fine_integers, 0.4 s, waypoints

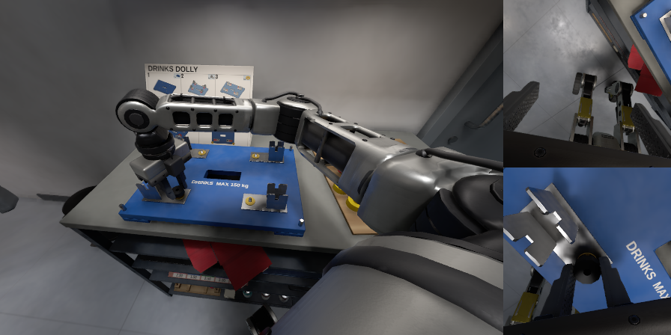R 454 -46 927, 0 0 -100, 45 -89 0, 30. L 359 179 1108, 0 0 -100, 0 -100 0, 110. Base. Head -34 42. Camera 109 -47 1258, 62 -42 -67, -56 -83 0
45414,-4582,92699,-30522,-7301,-15,2985,35878,17920,110830,31410,7,-2,11000,0,0,0,-5933,7314

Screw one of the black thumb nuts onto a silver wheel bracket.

45366,-4671,92595,-30820,6102,15,1991,35869,17912,110830,31413,6,1,11000,-5,-2,-1,-5928,7316
